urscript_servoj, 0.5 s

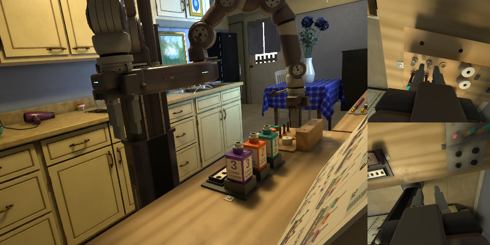R joints 40 22 19 124 0 15 -41, 285 -373 229, -1 1 -100, 1 -100 -1, 30. L joints 30 45 42 82 2 10 -31, 373 366 60, 1 0 -100, 2 -100 0, 24. Torso joints 877. Base. Camera 715 -634 347, -69 69 -23, 72 68 -11
servoj([0.6899, 0.3762, 0.3351, 2.1698, 0.0030, 0.2691, -0.7075]) # right
rq_move(173) # right
servoj([0.5205, 0.7915, 0.7352, 1.4302, 0.0419, 0.1777, -0.5440]) # left
rq_move(190) # left
set_torso([0.877])
set_base([0.000, 0.000, 0.0000])

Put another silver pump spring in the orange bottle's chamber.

servoj([0.5081, 0.8533, 0.7366, 1.3898, -0.0001, 0.1500, -0.4816]) # left
set_base([0.000, 0.000, -0.0003])
